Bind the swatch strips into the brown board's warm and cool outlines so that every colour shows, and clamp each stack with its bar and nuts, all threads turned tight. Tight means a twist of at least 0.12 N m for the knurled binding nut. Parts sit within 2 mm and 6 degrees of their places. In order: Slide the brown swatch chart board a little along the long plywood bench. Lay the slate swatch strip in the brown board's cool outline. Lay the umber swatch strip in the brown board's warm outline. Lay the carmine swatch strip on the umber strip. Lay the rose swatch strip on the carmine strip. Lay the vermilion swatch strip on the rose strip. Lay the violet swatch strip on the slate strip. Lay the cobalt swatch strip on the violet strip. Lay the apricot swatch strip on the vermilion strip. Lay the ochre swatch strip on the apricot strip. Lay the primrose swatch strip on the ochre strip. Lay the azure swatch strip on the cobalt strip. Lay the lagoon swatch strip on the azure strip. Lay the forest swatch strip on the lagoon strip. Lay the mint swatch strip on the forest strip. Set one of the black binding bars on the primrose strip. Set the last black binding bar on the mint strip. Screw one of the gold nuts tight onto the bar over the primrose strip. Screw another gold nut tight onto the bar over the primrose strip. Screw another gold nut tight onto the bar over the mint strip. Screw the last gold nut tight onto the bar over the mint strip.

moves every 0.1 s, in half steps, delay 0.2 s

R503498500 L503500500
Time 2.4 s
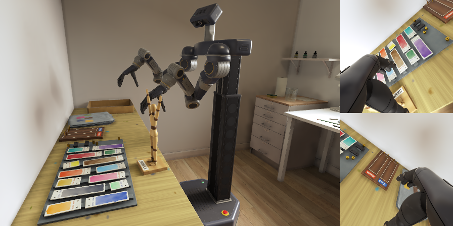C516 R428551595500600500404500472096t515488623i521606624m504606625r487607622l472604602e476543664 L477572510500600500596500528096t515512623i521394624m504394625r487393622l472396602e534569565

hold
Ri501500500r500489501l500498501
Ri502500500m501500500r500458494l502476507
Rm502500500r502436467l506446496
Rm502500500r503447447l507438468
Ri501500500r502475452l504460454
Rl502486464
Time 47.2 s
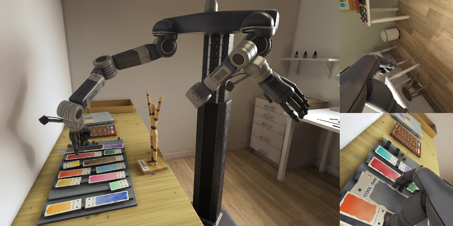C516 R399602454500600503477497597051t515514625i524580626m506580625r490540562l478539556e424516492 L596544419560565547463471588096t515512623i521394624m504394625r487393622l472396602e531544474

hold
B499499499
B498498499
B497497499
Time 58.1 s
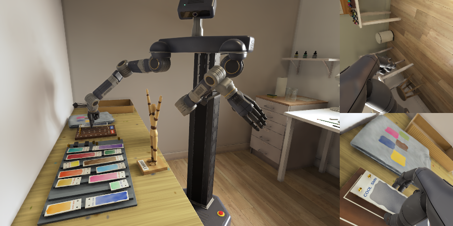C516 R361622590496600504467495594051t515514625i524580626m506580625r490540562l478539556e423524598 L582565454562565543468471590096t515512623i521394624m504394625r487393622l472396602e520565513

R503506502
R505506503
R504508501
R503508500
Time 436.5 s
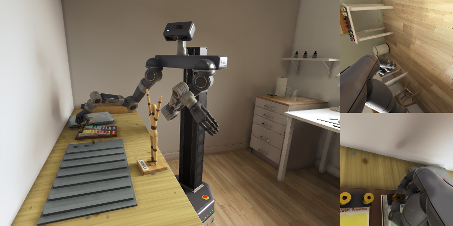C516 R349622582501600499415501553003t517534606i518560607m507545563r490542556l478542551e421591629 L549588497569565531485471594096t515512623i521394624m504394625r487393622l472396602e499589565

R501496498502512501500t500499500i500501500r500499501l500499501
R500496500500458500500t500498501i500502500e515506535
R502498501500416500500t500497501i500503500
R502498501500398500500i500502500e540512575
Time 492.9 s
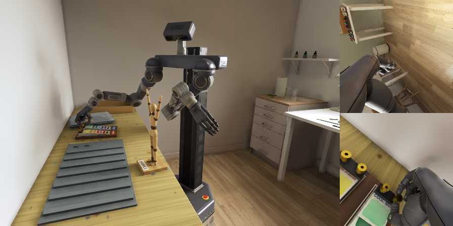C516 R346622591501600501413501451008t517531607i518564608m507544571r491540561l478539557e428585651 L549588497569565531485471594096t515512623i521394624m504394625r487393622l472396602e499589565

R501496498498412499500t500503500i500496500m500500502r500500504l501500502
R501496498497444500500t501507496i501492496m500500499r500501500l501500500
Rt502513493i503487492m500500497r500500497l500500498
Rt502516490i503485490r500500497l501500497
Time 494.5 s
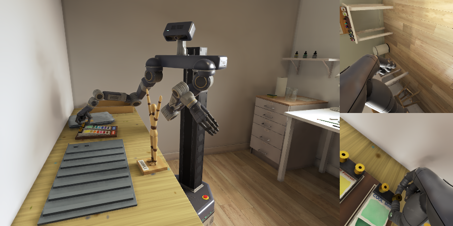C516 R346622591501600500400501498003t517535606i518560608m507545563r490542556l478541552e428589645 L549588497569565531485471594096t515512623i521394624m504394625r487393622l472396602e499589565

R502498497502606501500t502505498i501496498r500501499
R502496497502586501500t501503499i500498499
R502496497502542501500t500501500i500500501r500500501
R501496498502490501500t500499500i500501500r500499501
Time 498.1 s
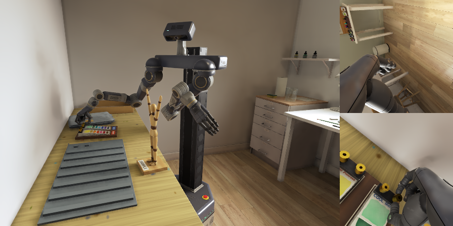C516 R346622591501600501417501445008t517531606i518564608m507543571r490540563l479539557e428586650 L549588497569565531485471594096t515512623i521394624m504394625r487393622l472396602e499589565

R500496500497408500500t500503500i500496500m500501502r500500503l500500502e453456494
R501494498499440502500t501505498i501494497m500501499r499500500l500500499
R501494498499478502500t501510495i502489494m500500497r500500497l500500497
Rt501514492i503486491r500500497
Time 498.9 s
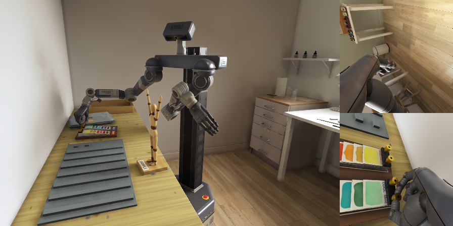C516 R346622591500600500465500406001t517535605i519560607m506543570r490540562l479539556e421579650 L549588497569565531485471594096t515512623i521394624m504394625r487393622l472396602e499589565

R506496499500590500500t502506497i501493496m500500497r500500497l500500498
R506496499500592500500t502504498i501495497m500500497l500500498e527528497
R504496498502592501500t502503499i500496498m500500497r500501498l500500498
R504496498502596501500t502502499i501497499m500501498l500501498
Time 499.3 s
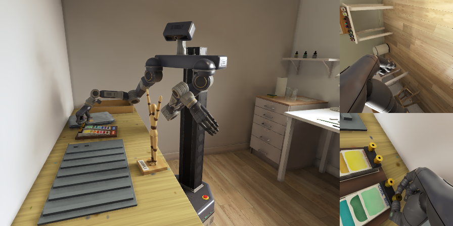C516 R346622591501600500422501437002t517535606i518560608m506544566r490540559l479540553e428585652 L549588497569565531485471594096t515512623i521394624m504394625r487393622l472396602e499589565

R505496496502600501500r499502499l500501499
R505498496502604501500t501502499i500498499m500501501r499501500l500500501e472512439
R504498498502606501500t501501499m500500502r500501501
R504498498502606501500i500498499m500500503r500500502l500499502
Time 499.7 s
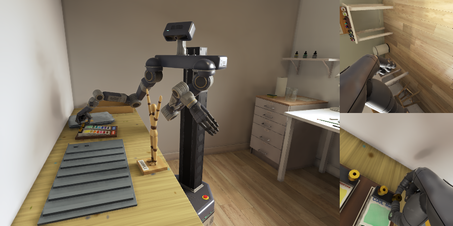C516 R347622590501600499401501515003t517534606i518560608m506544564r490542557l478541552e426590641 L549588497569565531485471594096t515512623i521394624m504394625r487393622l472396602e499589565

R504496498503590502500i500499499m500500501r500500501e454484430
R504496498503546500500t500501500i501500500m500500499r500500499l500500499
R503496500503494500500t500499500i500501500m500500498
R502498501500444500500t500497501i500502500
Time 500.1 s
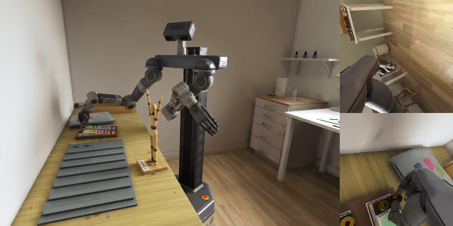C516 R347622590500600500427500568004t517534606i518561609m506544566r490542559l478540554e418588629 L549588496569565531485471594096t515512623i521394624m504394625r487393622l472396602e499589565

R502498504500410500500t500497500i499503500e542512569
R502498504500396500500
R502500501500394500500m500500503r500499502l501500502
R501500498500396500500i500500499m500500506r500498503l501499504e522482559
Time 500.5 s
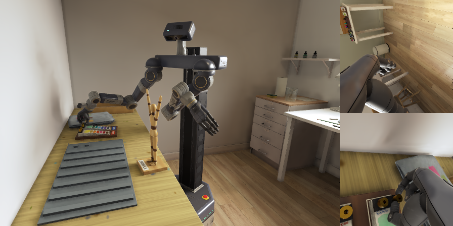C516 R347622590500600500404500528008t517531606i518563609m506544564r490542557l478540552e426590641 L549588497569565531485471594096t515512623i521394624m504394625r487393622l472396602e499589565

R500498500500396500500m500499507r500499506l500499503
R500498503498400499500m500500506l501498503
R500498500497404500500t500504500i500496500m500500505r500500505l500499504
R500496500497404500500t501506498i501494498m500500502r500500502l501500503
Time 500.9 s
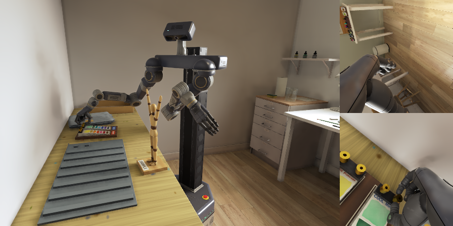C516 R346622590501600501412501452008t517531606i518564608m506544570r490540562l478539555e428585652 L549588497569565531485471594096t515512623i521394624m504394625r487393622l472396602e499589565

R500496500498414499500t500503500i500496500m500500502r500500502l500501503
R501496498497478500500t501506497i501494496m500500499r499500500l500501500
R503496500499550502500t501512494i503488493m500500497r500500497l500501498e531534498
R504496501502588501500t501516491i503485491
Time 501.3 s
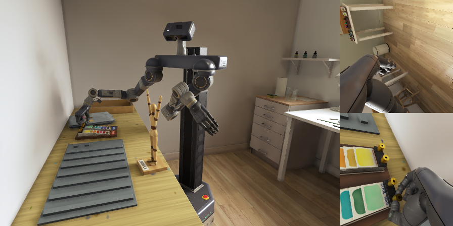C516 R346622590501600501457501410003t518534606i518561608m506543574r490540565l479539559e422579652 L549588496569565531485471594096t515512623i521394624m504394625r487393622l472396602e499589565

R504496501500596500500t502514492i503486492m500500497l501501497
R506496499499598502500t502513493m500500497r500500497
R505496496500600503500t502511494i499488494m500500497l501501498
R505496493502602501500t503508496i494492495m500500497r500500497l500500498
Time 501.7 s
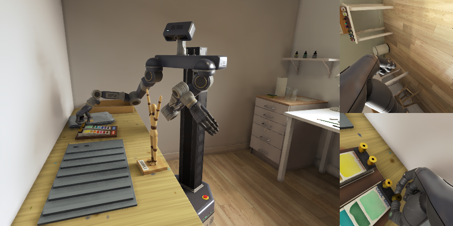C516 R346622591501600500412501453000t517536605i524559607m506544570r490540562l479540556e430589649 L549588497569565531485471595096t515512623i521394624m504394625r487393622l472396602e499589565

R503494495502604501500t504506497i493493496m500500497r500500497l500500498e468508438
R501496498502606501500t504505498i496494497m500500497l500500498
R503496500500606503500t503503498i499496498m500500497r500501498l500501498e449486427
R503494500502586504500t501502499i501498499m500500499r500500499l500500499
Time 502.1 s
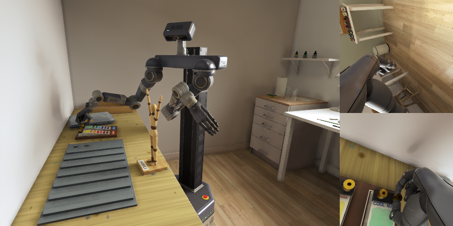C516 R347622590502600500407502536002t517535606i518559608m506544566r490540558l479541553e424591636 L549588496569565531485471594096t515512623i521394624m504394625r487393622l472396602e499589565

R503494500503544502500t499501500i501500500m500500502r500500501l500500501
R502494501502490501500t499500500i501501500
R500496503500438500500t499498500i500502499
R500498503500408500500t500497500i500503500e541512566
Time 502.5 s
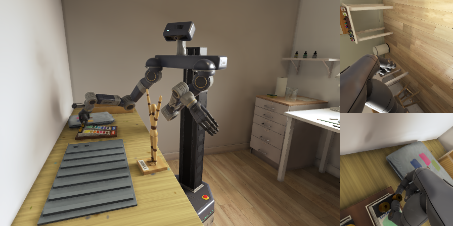C516 R347622590500600500426500568003t517534606i519561608m506544566r490540558l478541553e420590629 L549588496569565531485471594096t515512623i521394624m504394625r487393622l472396602e499589565

R502498501500398500500i500502500
R502496501500394500500t500499499e534494566
R500498500500394500500t500499500m500500502r500500502l500500501
R500498500497396500500i499500500m500500504r500499503l500500502
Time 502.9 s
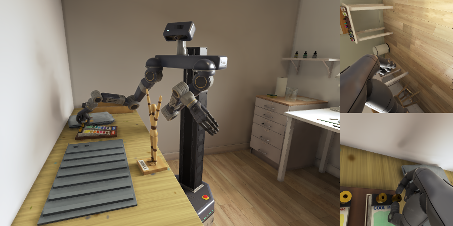C516 R347622590501600500400501506007t517531606i519563608m506544567r490540559l478541554e428591643 L549588497569565531485471594096t515512623i521394624m504394625r487393622l472396602e499589565

R500498500497400500500m500500505r500498503l500500503
R499496502499404502500t501505501i500495500m500500506r500500506l501498505
R500496500498406499500t501505500i500495500m500500504
R501496498498412499500i500495500
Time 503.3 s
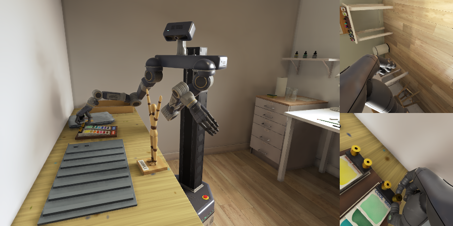C516 R346622590501600501424501435008t517530606i518563608m506543571r491539562l478541556e427584651 L549588497569565531485471594096t515512623i521394624m504394625r487393622l472396602e499589565

R501496498497444500500t500501500i500500499
R503496500t501506496i502491495m500500499r500501499l500500499
Rt502515491i504483489m500500497r500500497l500500497
Rt502521485i505477484
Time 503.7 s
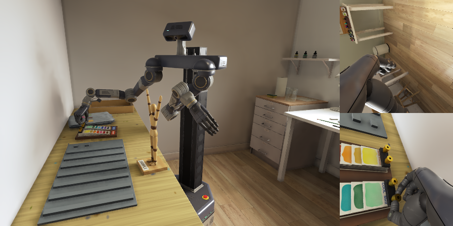C516 R346622590501600500465500406004t518534607i518561609m506543574r491540566l479539559e420579649 L549588496569565531485471594096t515512623i521394624m504394625r487393622l472396602e499589565

R503496500500504500500m500500497r499500497
R503496500502526501500t502522485i505477484m500500497r500500497l501501497e514506512
R503498500502550501500t503522485m500500497r500500497
R504498501500560500500m500500497r500500497
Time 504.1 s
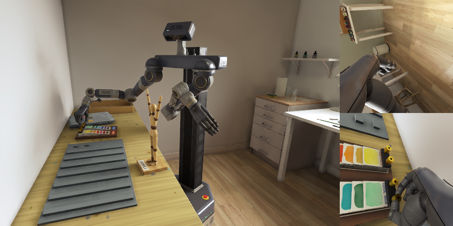C516 R346622590501600500462500408002t518534606i518560608m506543571r490540563l479539557e421580650 L549588496569565531485471594096t515512623i521394624m504394625r487393622l472396602e499589565

R503498500500558500500m500500497r500500497l500500498
R503498500500536500500
Rm500500497r500501497l500500498
hold
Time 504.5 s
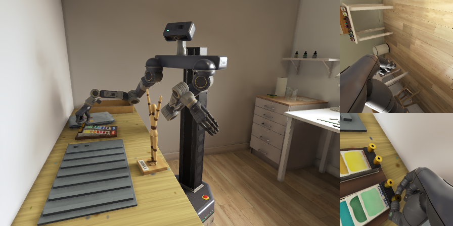C516 R346622590500600500428501431002t518534606i519559608m506544567r490540559l479540554e427584651 L549588497569565531485471594096t515512623i521394624m504394625r487393622l472396602e499589565

hold
Rm500501498r499501499l500501499
hold
R504500498
Rm500501499r500501499l500501499
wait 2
R504500498500526500500e506504499
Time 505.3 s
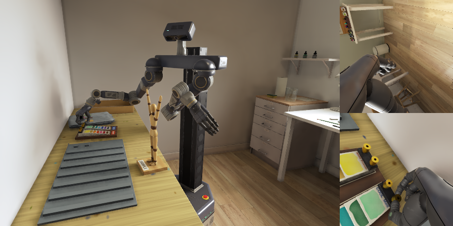C516 R346622590500600500427500432003t518534606i519559608m506545563r490542556l478542551e427584651 L549588497569565531485471594096t515512623i521394624m504394625r487393622l472396602e499589565

R503500500500552500500
R503500500500560500500
R504500498502556501500
R503500500502536501500
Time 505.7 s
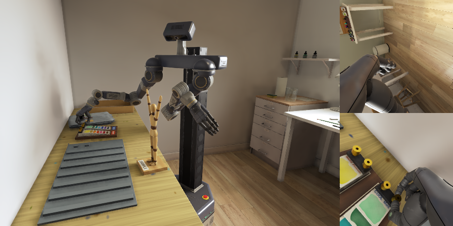C516 R346622590500600500408500462003t517534606i519559608m506545562r490542556l478542551e429587650 L549588497569565531485471594096t515512623i521394624m504394625r487393622l472396602e499589565

R503498500500514500500
hold
hold
R503500500500526500500
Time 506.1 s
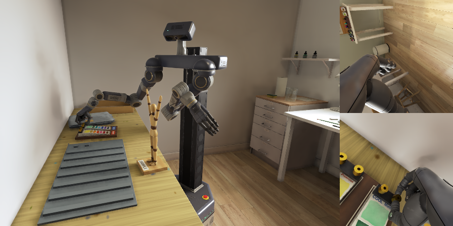C516 R346622590500600500404500472003t517534606i519559608m506545562r490542556l478542551e429589648 L549588497569565531485471594096t515512623i521394624m504394625r487393622l472396602e499589565

R504500498500552500500e491508474
R504498498500562500500
R504498498500558500500
R503498500500536500500
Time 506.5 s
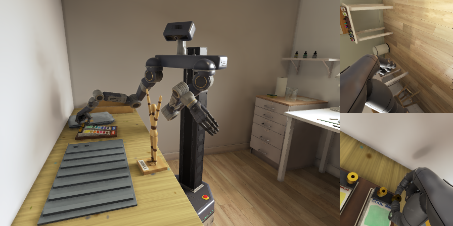C516 R346622590500600500400500502003t517534606i519559608m506545562r490542556l478542551e428590643 L549588497569565531485471594096t515512623i521394624m504394625r487393622l472396602e499589565

hold
hold
R504498501501528498500
R504498501501554498500e473494466
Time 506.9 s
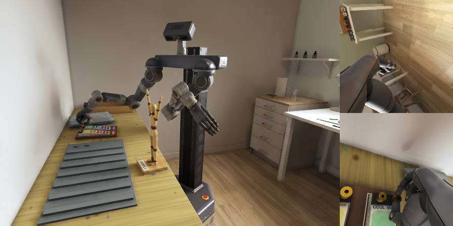C516 R346622590500600500402500518003t516534606i519559608m506545562r490542556l478542551e427591640 L549588497569565531485471594096t515512623i521394624m504394625r487393622l472396602e499589565

R504498501502562501500
R504498501502558501500
R504498501500536500500
hold
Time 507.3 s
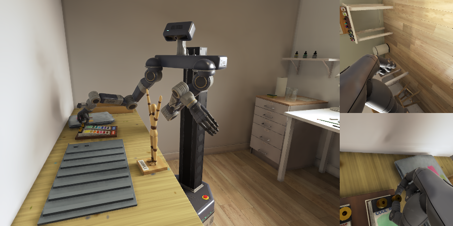C516 R346622590500600500417500556003t516534606i519559608m506545562r490542556l478542551e421590632 L549588496569565531485471594096t515512623i521394624m504394625r487393622l472396602e499589565

hold
Rt505518490i503482489r500501500
R504498501501494498500t502506497i501493497
R504500501500458497500t500499500i500501500r500499500e516504533
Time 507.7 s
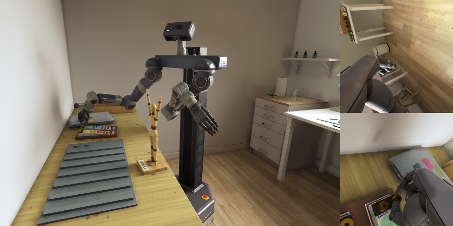C516 R346622590500600500420500560003t516534606i519559608m506545562r490542556l478542551e420590631 L549588497569565531485471594096t515512623i521394624m504394625r487393622l472396602e499589565

R503500502498422499500t500497500i500502500r500499500
R502500501498404499500t499496500i499504500e541504566
R500498500500400500500t499496501i500503500
R501498498499400502500t500498500
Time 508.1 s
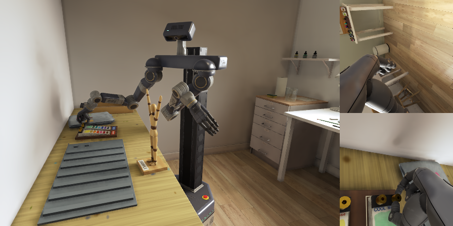C516 R347622591501600500401501516007t516532606i519562609m506545562r490542556l478542551e426591641 L549588497569565531485471594096t515512623i521394624m504394625r487393622l472396602e499589565

R501498498499400502500i500501500m500499502r500500502l500499501e506474551
R500496500497402500500t501500499i499501499m500498507r500499504l501497503
R499496502497406500500t502504500i500496499m500498512r500499510l501498509
R499496502497406500500t502505500i500494499
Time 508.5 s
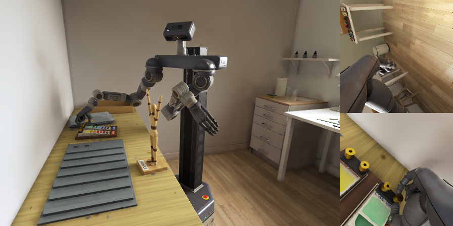C516 R347622590501600501417502445009t516530606i518564608m506544565r490541558l478540552e428585651 L549588497569565531485471594096t515512623i521394624m504394625r487393622l472396602e499589565

R500496500499408502500i500495500
R501494498499438502500t500503500i499500500r500500502l500500502
R503494500497476500500t500500499i500497498
Rt501508494i503489493m500501498r500500498l500500498
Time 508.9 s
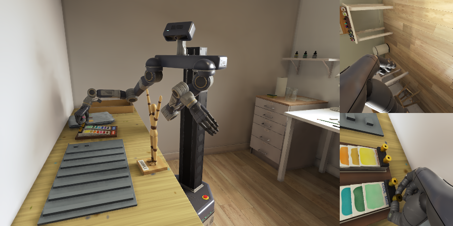C516 R346622590500600500465501406004t518534607i518561609m506543574r490541566l479539560e420579650 L549588496569565531485471594096t515512623i521394624m504394625r487393622l472396602e499589565

R502498501500500500500t502517489i504481488m500500497r500500497
R502498501t503521487i505478485m500500497l501500497
Rt502521487m500500497r500500497l501501497
Rt502522486i504477485m500500497r500500497
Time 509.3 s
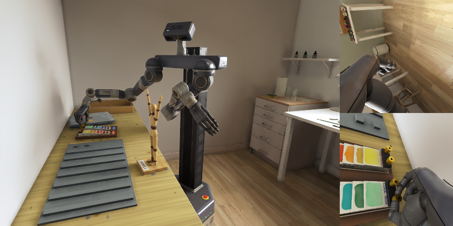C516 R346622590501600500465500406003t518534606i518560608m506543572r490540564l479539557e420578650 L549588497569565531485471594096t515512623i521394624m504394625r487393622l472396602e499589565

Rm500500497l500500498
R500498503m500500497r500500497l500500498
Rm500500497l500500498
hold
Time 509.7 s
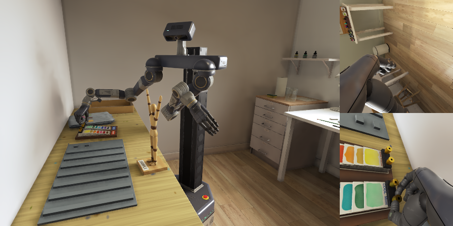C516 R346622590500600500465500406002t518534607i519559609m506543568r490540561l479540555e420578650 L549588497569565531485471594096t515512623i521394624m504394625r487393622l472396602e499589565

R503500502m500500497r500501497l500501498
hold
R502500501500508500500
R502500501500532500500i505477483m500501498r499501499l500501499e516508512
R500500503502554501500
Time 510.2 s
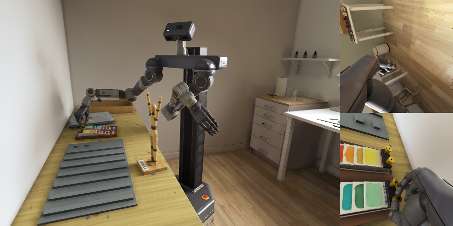C516 R346622590501600500463500407002t518534607i519559609m507543565r491541557l479541552e421579650 L549588496569565531485471594096t515512623i521394624m504394625r487393622l472396602e499589565

R500500503502562501500
R500498503500552500500t506523485i505478484m500501499r500501499
R502498501499528502500
R500498500500510500500
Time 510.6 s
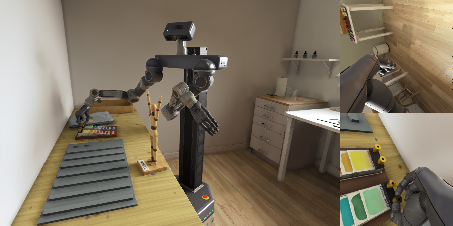C516 R346622591500600500429500429003t514534606i519559608m507545563r490542557l478542551e426583653 L549588496569565531485471594096t515512623i521394624m504394625r487393622l472396602e499589565

R500498500500502500500
hold
R500498503500510500500
R501498506501534498500
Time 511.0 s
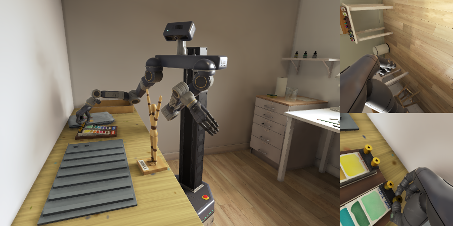C516 R346622591500600500426500432003t515534606i518559608m506545562r490543556l478542551e427583653 L549588497569565531485471594096t515512623i521394624m504394625r487393622l472396602e499589565

R500500507501552498500e509512494
R501498506502560501500
R502498504502552501500
R502498501500530500500
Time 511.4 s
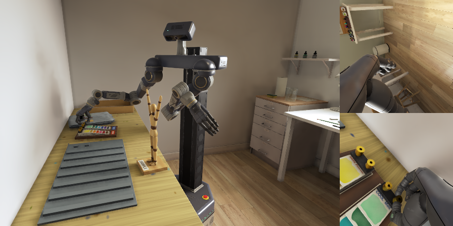C516 R346622591500600500411500454003t514534606i518559608m506545562r490543556l478542551e429586651 L549588496569565531485471594096t515512623i521394624m504394625r487393622l472396602e499589565

hold
hold
Rt509523484
hold
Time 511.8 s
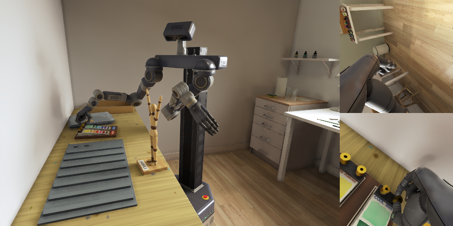C516 R346622592500600500404500472003t514534606i518559608m506545562r490543556l478542551e429588649 L549588497569565531485471594096t515512623i521394624m504394625r487393622l472396602e499589565

hold
R502498497
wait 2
R495498494
R484498491
R472498488
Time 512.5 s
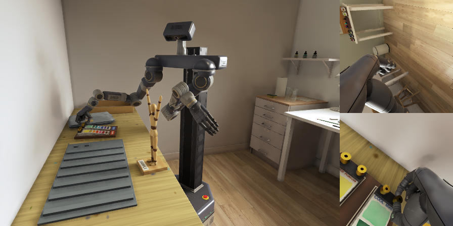C516 R346622591500600500404500472003t514534606i518559608m506545562r490543556l478542551e428587649 L549588497569565531485471594096t515512623i521394624m504394625r487393622l472396602e499589565

R463498486
R460498484
R462498485t510524484i505479485
R462500485e466478483
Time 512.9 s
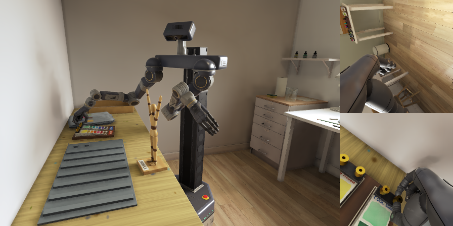C516 R339622589500600500404500471003t514534607i518559608m506545562r490543556l478542551e422584646 L549588496569565531485471594096t515512623i521394624m504394625r487393622l472396602e499589565

R463500486
R468498490
R474498491
R486498495
